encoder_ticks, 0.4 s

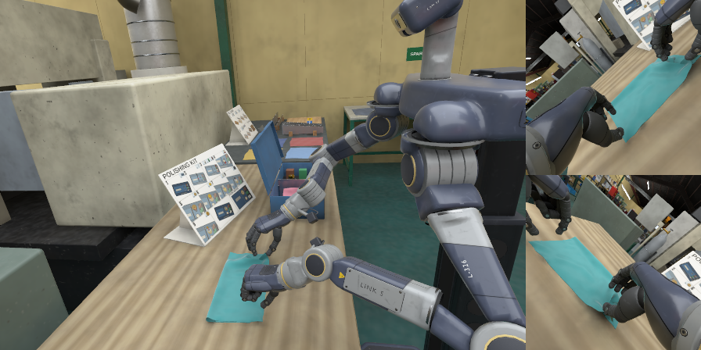R joints 35 55 -108 107 0 -59 73, 471 9 57, 28 12 -95, 88 37 31, 30, tips 15 24 124, 21 69 125, 4 69 125, -13 69 121, -28 72 109. L joints 96 46 -117 117 18 -39 27, 453 206 57, 30 -8 -95, -92 24 -31, 17, tips 15 -25 125, 15 -69 126, 6 -43 74, -10 -40 66, -22 -39 59. Torso joints 597. Base. Camera 299 776 603, 18 -92 -35, -98 -16 -8
2452,2673,820,3262,2045,1371,2874,30,15,24,124,21,69,125,4,69,125,-13,69,121,-28,72,109,3139,2576,720,3380,2257,1601,2357,17,15,-25,125,15,-69,126,6,-43,74,-10,-40,66,-22,-39,59,597,0,0,2048

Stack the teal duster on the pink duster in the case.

2432,2752,863,3304,2185,1347,2820,30,15,24,124,21,69,125,4,68,125,-13,69,122,-28,72,109,3095,2644,789,3435,2349,1523,2363,17,15,-24,125,15,-70,126,6,-43,73,-10,-40,66,-21,-39,59,596,0,0,2048
